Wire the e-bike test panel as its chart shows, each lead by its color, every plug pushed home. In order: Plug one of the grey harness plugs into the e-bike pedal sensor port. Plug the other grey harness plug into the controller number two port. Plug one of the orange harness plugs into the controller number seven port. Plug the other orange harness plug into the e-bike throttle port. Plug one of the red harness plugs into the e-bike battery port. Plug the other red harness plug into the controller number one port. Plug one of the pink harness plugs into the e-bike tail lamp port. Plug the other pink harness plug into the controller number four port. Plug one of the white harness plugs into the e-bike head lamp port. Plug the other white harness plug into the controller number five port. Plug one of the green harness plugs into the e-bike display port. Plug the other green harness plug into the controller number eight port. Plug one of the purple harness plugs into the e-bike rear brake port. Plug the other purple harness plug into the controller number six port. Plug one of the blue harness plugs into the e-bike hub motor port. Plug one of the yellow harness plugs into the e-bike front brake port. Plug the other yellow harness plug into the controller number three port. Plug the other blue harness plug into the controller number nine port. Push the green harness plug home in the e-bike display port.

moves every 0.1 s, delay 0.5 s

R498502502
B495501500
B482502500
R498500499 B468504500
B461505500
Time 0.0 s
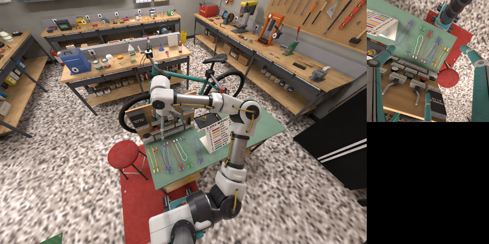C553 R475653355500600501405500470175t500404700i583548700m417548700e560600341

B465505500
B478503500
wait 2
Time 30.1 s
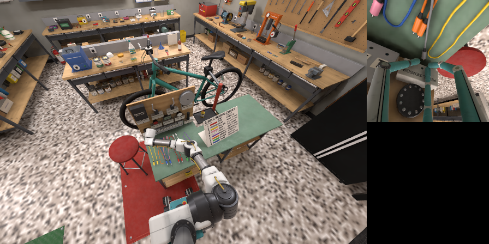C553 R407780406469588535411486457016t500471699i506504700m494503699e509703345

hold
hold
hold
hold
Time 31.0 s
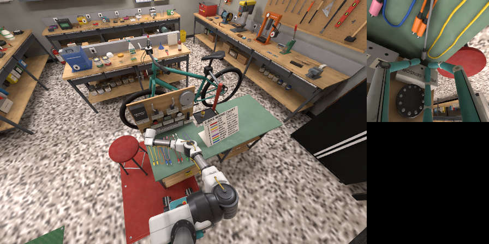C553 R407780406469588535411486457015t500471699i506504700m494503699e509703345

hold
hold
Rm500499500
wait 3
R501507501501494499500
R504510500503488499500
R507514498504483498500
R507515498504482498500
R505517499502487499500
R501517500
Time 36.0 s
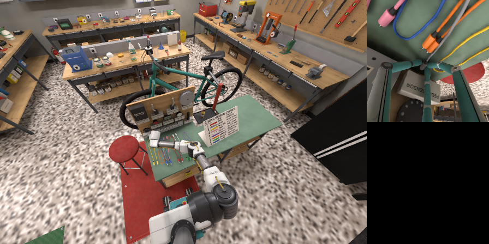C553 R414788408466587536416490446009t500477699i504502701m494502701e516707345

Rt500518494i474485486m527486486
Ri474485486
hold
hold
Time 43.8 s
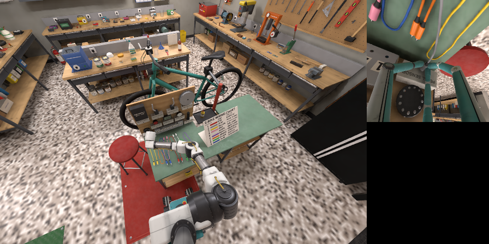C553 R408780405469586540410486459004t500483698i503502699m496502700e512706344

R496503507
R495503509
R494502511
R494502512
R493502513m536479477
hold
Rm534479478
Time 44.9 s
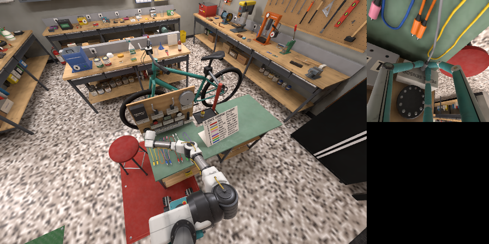C553 R407781407469587539410486459004t500482697i506500700m500502698e508705344

R497502502
hold
hold
Rt500496499i491498496m503497498
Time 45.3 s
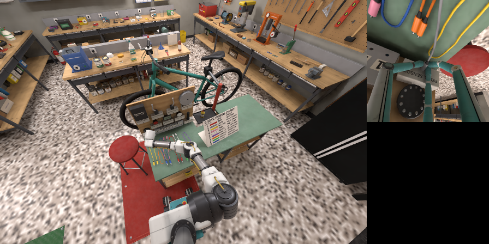C553 R407780408469587539410486459004t500482697i506500700m500502698e508705344

Rt500489500i500503500m495502501
Rt500489500m496502501
Rt500491501m497502501
Rt500501500m495502501
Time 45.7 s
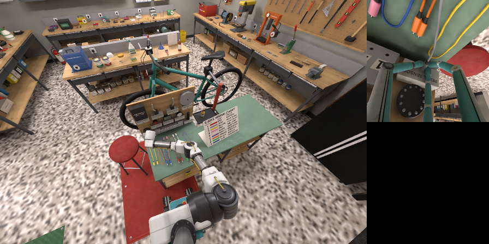C553 R407780407469586540410487459004t500482697i506500700m499501698e509705344

Rt500505500m493501501
Rm492501501
Rt500503500m492500501
Rm492500502
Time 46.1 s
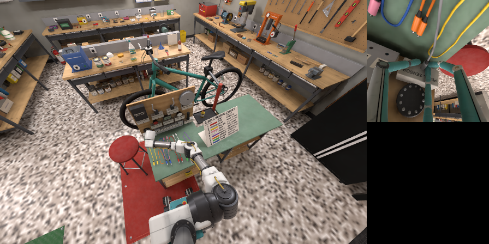C553 R407780407469586540410486459016t500469697i507503700m496503699e510705344

Rm493499502
Rm493499503
Rm494499503
Rm496499502
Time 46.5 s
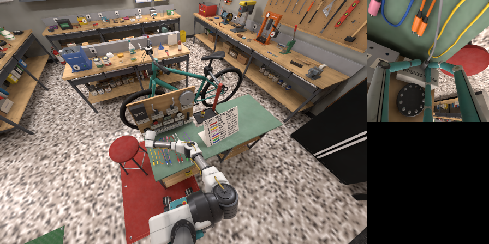C553 R407780407468586540410486458013t500475697i506503700m494503699e510705344

Rm497499501
Rt500496502m499499500
Rm499499498
Rm499499497
Rm499499497
Rm498500499
Rm497500502
Rm498499503
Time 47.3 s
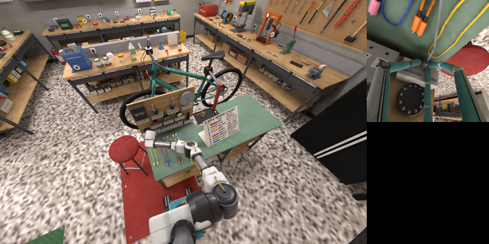C553 R407780407468586540410486458014t500472699i506503700m495503698e510705344

Rm500498502
Rm500498502
Rm499498502
Rm498499502
Rm498499500
Rm498499498
Rm496500497
R498503502m495501499
R498498498m494501500
R500492492m494502502
R505485482m498500502
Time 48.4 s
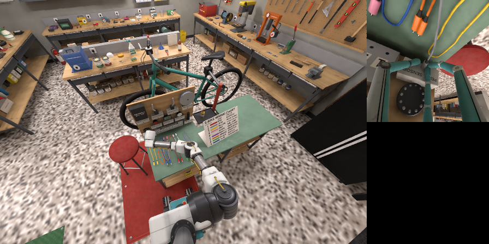C553 R407780407468586540410486458015t500471699i506503700m495503700e510705344

R515483473499502499500m502500502
R532485474496509499500m504499500
R548490479492517499500e550506508
R562494488488528499500m502500499
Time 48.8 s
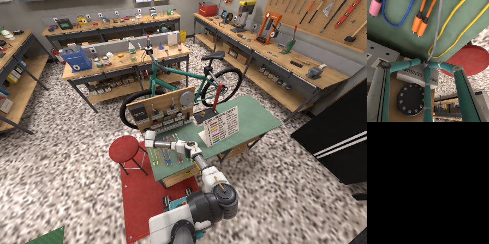C553 R407779406469586540410487459018t500471699i506503700m490504699e511705344

R570497493486537498500
R574500495486542496500m501500500
R575501496488544495500
R575501497491546495500
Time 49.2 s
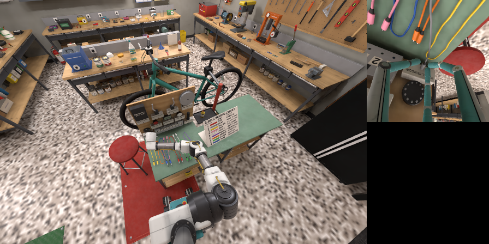C553 R417773397472588540407486467016t500471699i506503700m493503700e523707347

R575501497493548494500e531510494
R575502497496549493500
R574502497499550492500
R574505497502549491500e530505495
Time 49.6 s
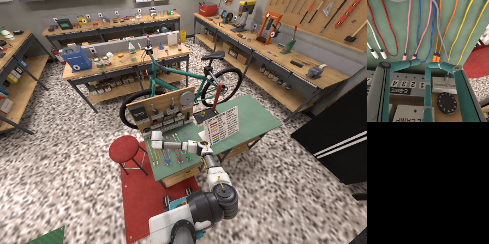C553 R443772394491594534402486513015t500471699i506503700m494504700e535710346

R571507497504548490500e533491503
R565513498506543490500e534481509
R556517498507538490500e531479510
R542518498507529492500e525482508
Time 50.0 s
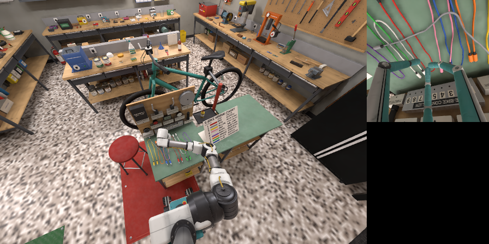C553 R470771393515595527424493564015t500471699i506503700m494503700e543714344

R528515499505521494500e519486506
R514510500503512497500e515491503
hold
hold
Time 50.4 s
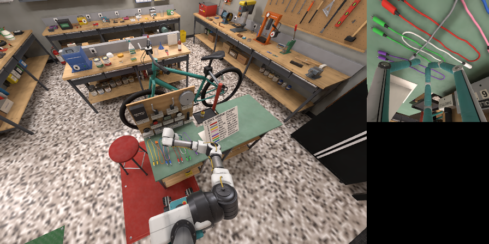C553 R495774391537591520465494594015t500471699i506503700m494503700e551709346

hold
hold
R500510500500498500500e514496499
R502519498500496500500e517493500
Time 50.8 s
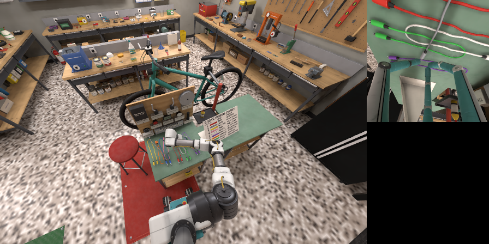C553 R503777390545588516483490598015t500471699i506503700m494504700e553706348

R503525497500495499500e517496499
R502525498500496500500e515501497
R500522499
R499519501500499500500
R499513501
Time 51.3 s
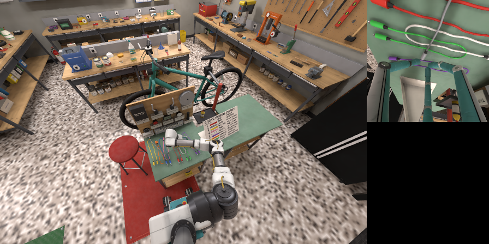C553 R504780390545588517482490598015t500471699i506503700m494504700e554705349

hold
hold
Rt500502501i497498500m503498500
Rt500504501i496498500m504498500
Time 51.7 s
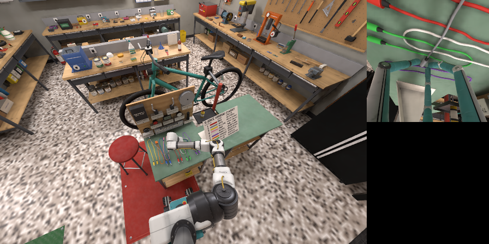C553 R505787389544588519478490597015t500471699i506503700m494504700e555706348

R498505502t500505500
R498506502t500506500i497499499
R498507502t500506500m503499499
Rt500505500
R499508502t500501500
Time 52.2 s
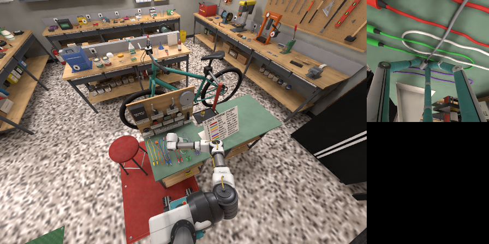C553 R505787389545588519478490597013t500473700i505502701m495502700e554706348

Rt500507498i489494495m512494495
Rt500514495i480489490m521489490
R499507502t500520493i474485486m527486486
Rt500518494
